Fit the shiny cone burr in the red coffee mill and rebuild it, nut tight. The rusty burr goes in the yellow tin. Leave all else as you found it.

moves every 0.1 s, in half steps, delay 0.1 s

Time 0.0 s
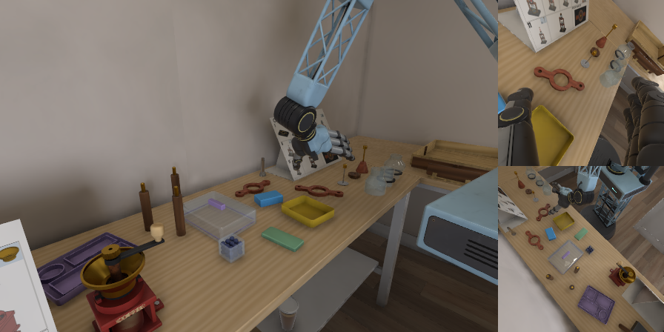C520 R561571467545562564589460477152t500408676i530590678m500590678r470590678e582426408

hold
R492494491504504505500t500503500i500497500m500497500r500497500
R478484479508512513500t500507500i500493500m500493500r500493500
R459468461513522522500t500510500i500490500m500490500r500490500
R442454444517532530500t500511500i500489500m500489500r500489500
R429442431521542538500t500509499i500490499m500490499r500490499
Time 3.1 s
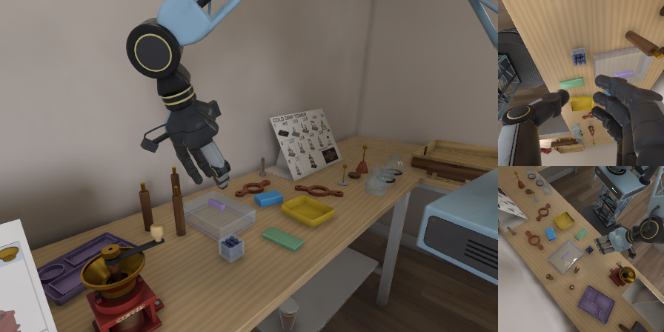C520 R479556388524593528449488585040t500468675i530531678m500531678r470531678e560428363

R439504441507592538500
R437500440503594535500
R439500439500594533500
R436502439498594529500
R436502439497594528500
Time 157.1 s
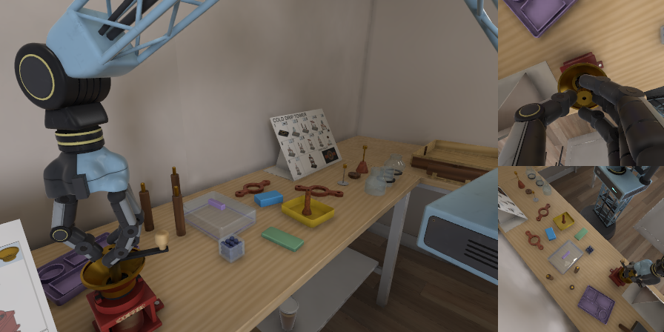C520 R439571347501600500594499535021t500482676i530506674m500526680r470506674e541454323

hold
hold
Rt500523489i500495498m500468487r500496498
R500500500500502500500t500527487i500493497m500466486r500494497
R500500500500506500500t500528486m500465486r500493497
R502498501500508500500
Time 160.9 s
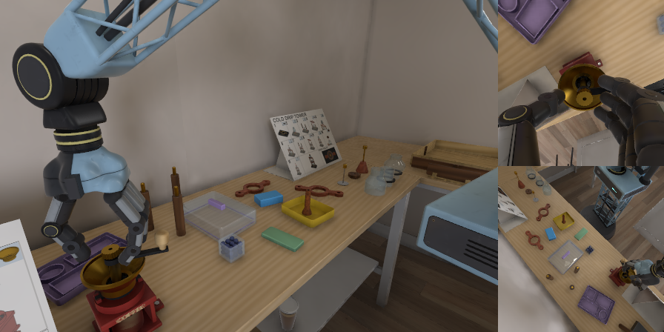C520 R439571347501600501597498523061t500460676i530537678m500544678r470537678e541455322

Ri500505500m500502500
Rm500499500
Rm500498500
R503500500m500497500
R504500498499504502500m500497500
hold
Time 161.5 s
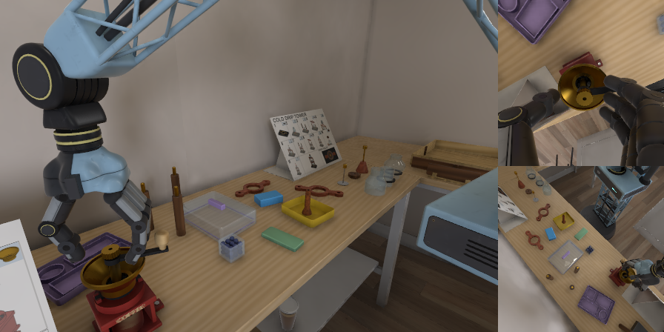C520 R439571347501600501597498523072t500453676i530545678m500548678r470545678e541455322

hold
R500498500
R500496500
R500488500
R502476501
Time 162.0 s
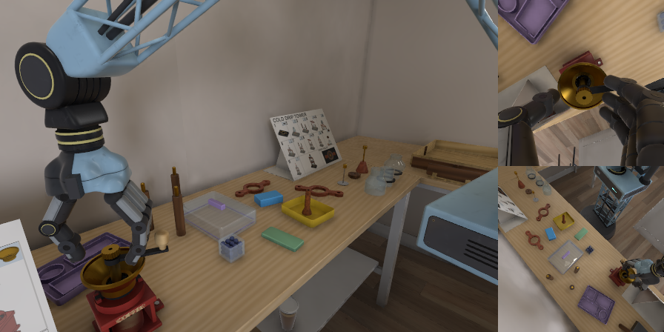C520 R439571347501600500598499521070t500453676i530545678m500546678r470545678e541454321

R508456503500496503500
R518438506501486508500
R536430509505470516500e568428489
R556434515508452526500e597412475
R569444515510444530500e608412474
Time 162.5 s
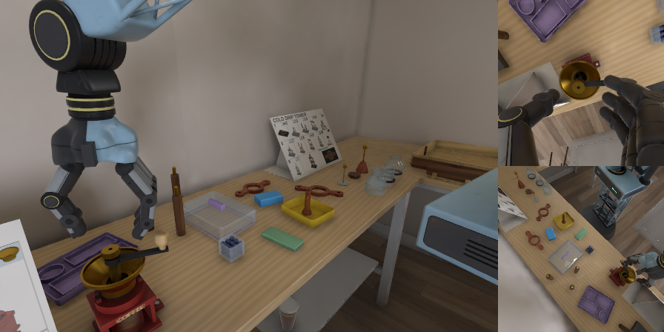C520 R444558348492600502593507536070t500453676i530545678m500546678r470545678e549445321

R567452518510448530500e604416498
R558460519509454527500
R552464517508456523500
R551464516507460520500
R539472512505470516500
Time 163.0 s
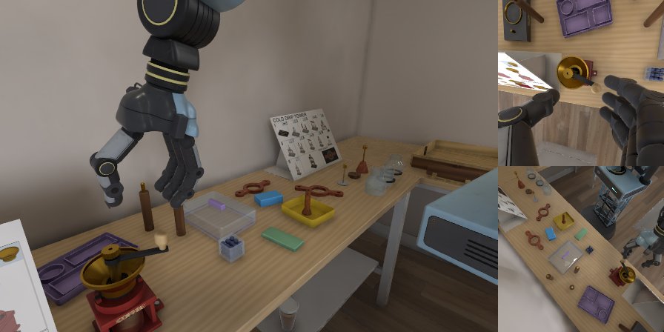C520 R458547352467594499565523573070t500453676i530545678m500546678r470545678e574423325

hold
R504498501502496501500
hold
hold
hold
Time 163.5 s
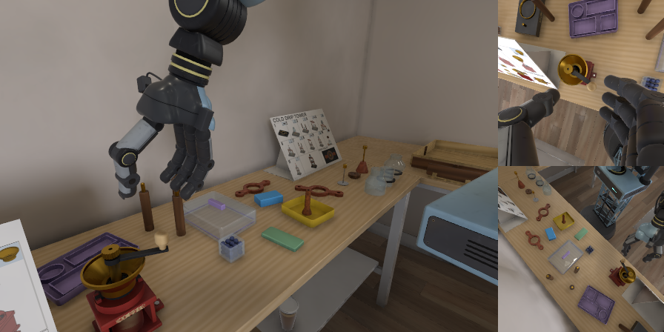C520 R462544353462593498556524579070t500453676i530545678m500546678r470545678e582417331

hold
hold
hold
hold
hold
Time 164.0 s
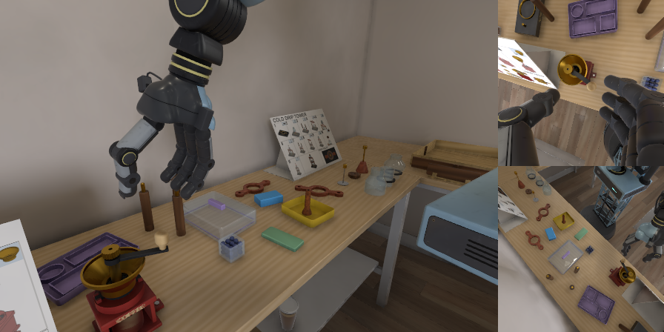C520 R462544353462593498556524579070t500453676i530545678m500546678r470545678e582417331

R500500500
hold
hold
hold
hold
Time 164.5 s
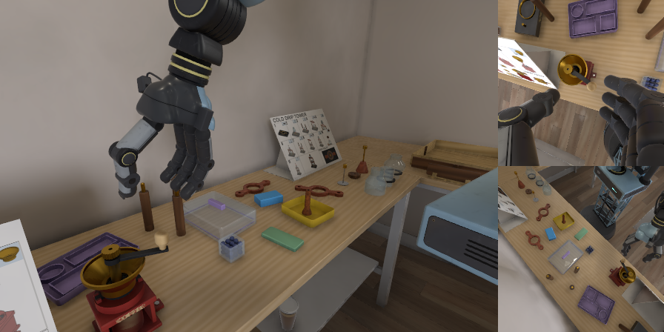C520 R462544353462593498556524579070t500453676i530545678m500546678r470545678e582417331

done
